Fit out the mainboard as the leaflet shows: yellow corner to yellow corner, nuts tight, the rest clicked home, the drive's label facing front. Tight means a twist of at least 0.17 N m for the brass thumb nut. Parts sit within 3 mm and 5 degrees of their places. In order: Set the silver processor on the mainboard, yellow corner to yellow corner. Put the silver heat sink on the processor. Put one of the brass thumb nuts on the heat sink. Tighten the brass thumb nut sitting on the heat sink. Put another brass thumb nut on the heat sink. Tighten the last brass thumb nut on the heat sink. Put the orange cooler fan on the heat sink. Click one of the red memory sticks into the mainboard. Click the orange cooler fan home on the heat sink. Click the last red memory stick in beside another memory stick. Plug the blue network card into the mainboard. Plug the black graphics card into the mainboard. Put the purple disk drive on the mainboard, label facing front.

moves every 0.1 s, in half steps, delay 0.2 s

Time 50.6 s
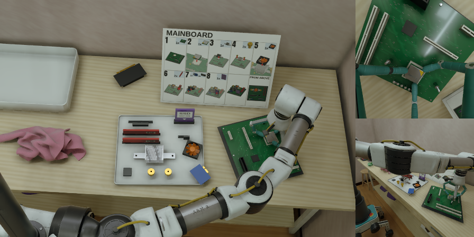C562 R598867423500600500472500596042t500475667i525513667m476513668e558785343

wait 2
R498494498i498500499m502500499
R498490498t500501500i500500499m501500500
R497484497502500498500t500499500i501501500m499501500
R497476497t500498500i503501500m497501500
R495462497505500495500t500495500
R495446497508500490500i501501500m499501500
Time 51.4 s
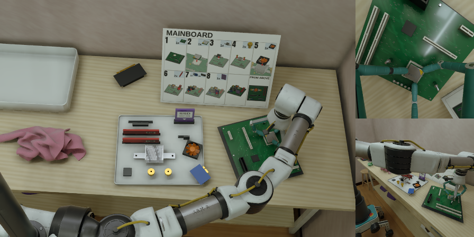C562 R598866423500600500472500596041t500475667i525513667m476513668e558785342

R493430494514500483500t500497501
R492418492519500480500i499501500
R492424492519500480500
R493438494516500483500
R495460497511500488500
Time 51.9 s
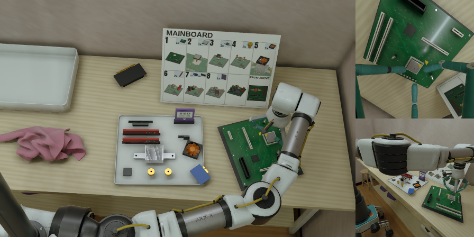C562 R598856423508599507472496596048t500470667i526515667m474515667e562781333

hold
hold
hold
hold
Ri500500501
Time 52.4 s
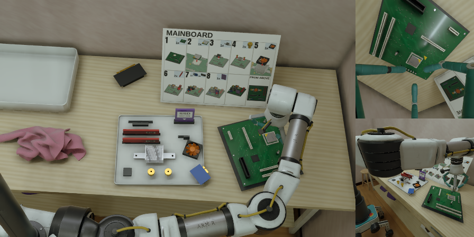C562 R598848423516598514472491595047t500470668i526515667m474515667e563779326

Rt500492510i506504510m494504510
Rt500471525i524514525m476514525
Rt500449530i544525530m457525530
Rt500451520i547527520m453527520
Rt500472507
Rt500485500i513507500m487508500
hold
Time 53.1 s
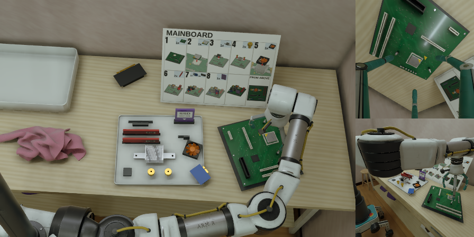C562 R599848423516598514472491595151t500418700i571541700m429541699e563779326

hold
R497490497
R497482497503500497500
R495468497508500492500
R493460494514500485500
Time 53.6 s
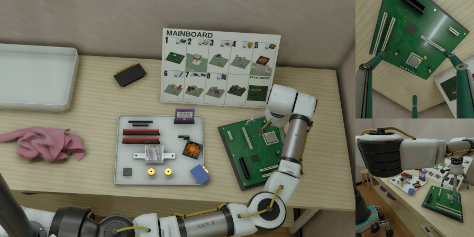C562 R598848423516598514472491595175t500403700i584548700m417548700e563779326

R491456494522500476500
R492458492527502469500
R491466494527500471500
R491474494522500474500
R493484496
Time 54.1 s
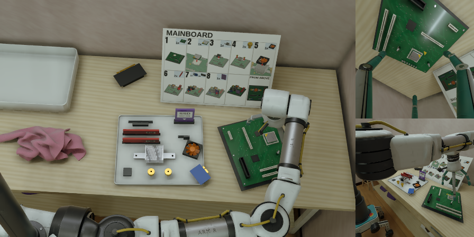C562 R599842423525594522471486595175t500403700i584548700m417548700e565777317

R495492497508500492500
hold
hold
R496496499
hold
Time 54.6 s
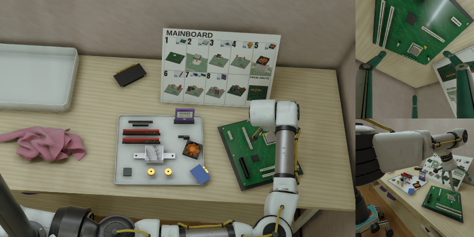C562 R599838423537587533468478592175t500403700i584548700m417548700e565777310

B500497500
B498489500
B496478500
B494466501
B493456501
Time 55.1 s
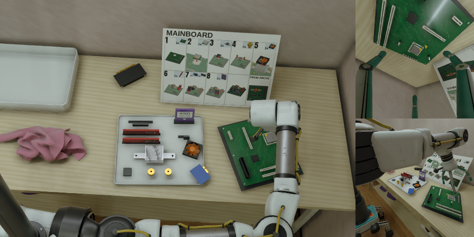C562 R600837423538586533468478592175t500403700i584548700m417548700e567777309

B491449500
B490445500
B490443501
B490445501
B491449500
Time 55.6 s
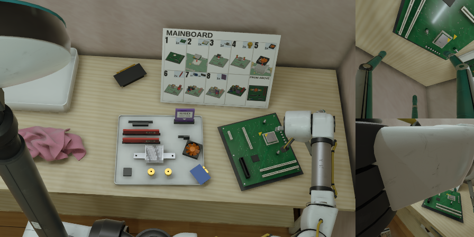C562 R626838413537587533468478592175t500403700i584548700m417548700e589777301

B492455500
B493463500
B495474500
B497485500
hold
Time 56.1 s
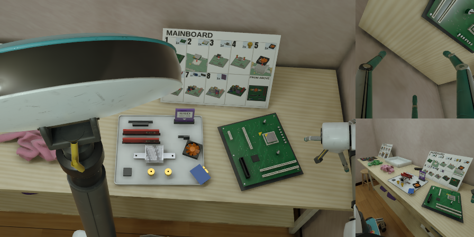C562 R649839405537587533468478592175t500403700i584548700m417548700e614777292

hold
R494494499
hold
hold
R491500496498492498500t500503500i498499500m502499500 B500500500
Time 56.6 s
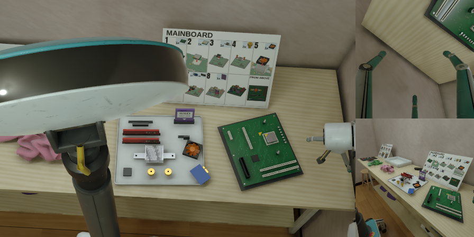C562 R650837405538586533468478592175t500403700i584548700m417548700e618777291

R474496498495480493500t500508500i493496500m507496500
R445492498491462484500t500511500i490494500m510494500
R423490497487448477500t500511500i491495500m510494500
R404490497482434471500t500511500i491495500m509494500
R390490496479426467500t500511500i491495500m510494500
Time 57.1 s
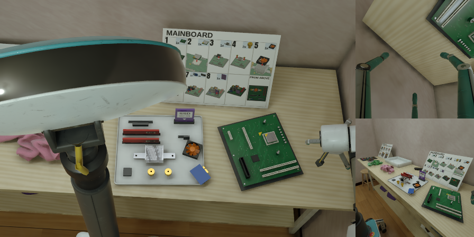C562 R645837405537586536456483588159t500414700i575543700m426543700e618777290

R382490496478420462500t500511500i491495500m510494500
R378492495478418460500t500511500i491495500m510495500
R378492497476418460500t500511500i491495500m510495500
R378494497476418460500t500511500i491495500m510494500
R377496499474416461500t500511500i491495500m510494500
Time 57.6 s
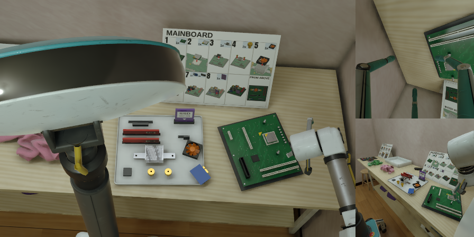C562 R626836405538582542420506559128t500430700i562536700m440535700e618777287

R378500497473416463500t500511500i491495500m510494500
R378500497473416463500t500511500i490495500m509495500
R378502497475418464500t500504500i491495500m504498500
R378502497478418462500t500503500i496498500m503498500e499500533
R378504497478416460500t500502500i499499500m502498500e498498538
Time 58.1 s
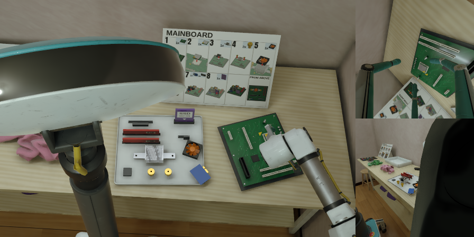C562 R599836405532581549408539497090t500450700i546527700m456525700e618777290

R378502497480416461500t500508499i493496499m509494499e497498540
R378504497480416461500t500502499i497498499m503499499e495498548
R380504497478416462500t500499500i500499500m498501500
R382504498478416462500i503502500
R381504500478416462500t500498500
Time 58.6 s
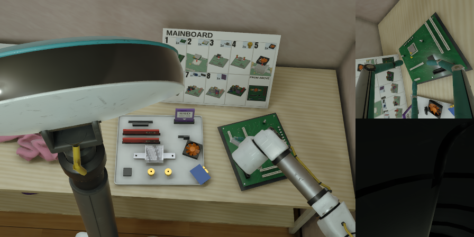C562 R575837405524580554439556444077t500455699i539523699m462522699e617777299

R380504497479416465500m499501500
R380504497481416465500
R381504500481414465500
R381504500483414465500e474492578
R381506500485414466500e470488579
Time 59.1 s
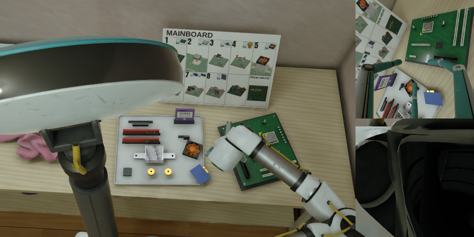C562 R551838405514584553496554416084t500452699i542525699m458524699e614777315

R381506500485414468500
R381508500485412468500
R383512502481412467500
R383514502480412469500
R383514502480412471500
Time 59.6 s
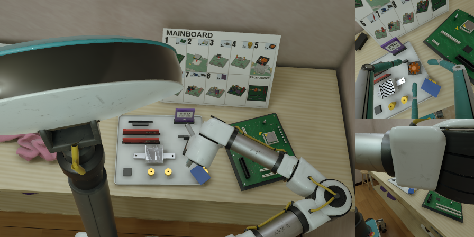C562 R527840405503587548556539427084t500452699i542525699m458524699e606775333

R385516503479412473500e431488589
R388518504481416475500
R397520503482420478500
R412524501486432482500
R430524501489446487500
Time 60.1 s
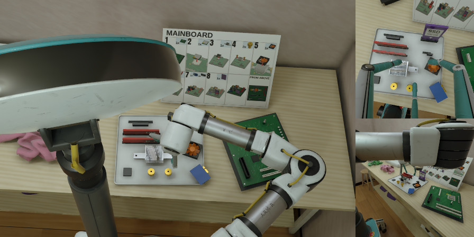C562 R504845405496594535594515470084t500452699i542525699m458524699e593773353

R453524500493462494500
R471520500497476497500
R486514499
R492506498
hold
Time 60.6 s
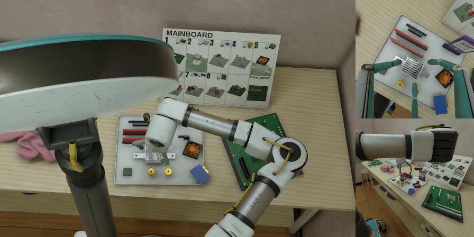C562 R493849405493596527600507499084t500452699i542525699m458524699e583774362

hold
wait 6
R498502502492500498500
R497506503483500494500
R495512505471500491500
R494518507463500490500
